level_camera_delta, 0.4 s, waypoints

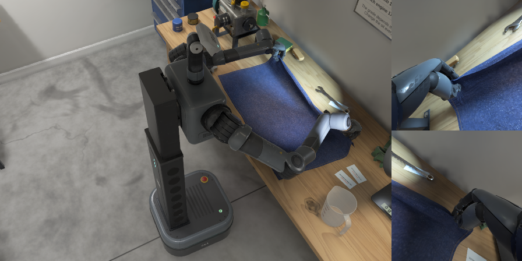R 701 1491 1102, 5 100 3, 90 -6 43, 0, tips 15 48 119, 24 57 124, 6 59 124, -13 54 121. L 446 1513 1660, 3 100 2, -90 4 -44, 0, tips 18 -46 120, 25 -59 124, 6 -55 124, -13 -52 121. Base. Camera 1577, -1 80 61, 100 2 0

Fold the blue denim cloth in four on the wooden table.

R462470484501501497500t506523487i498481491m500491496r500500500 L473478489501502497500t503476486i498520491m500509496r500500500 B500500500
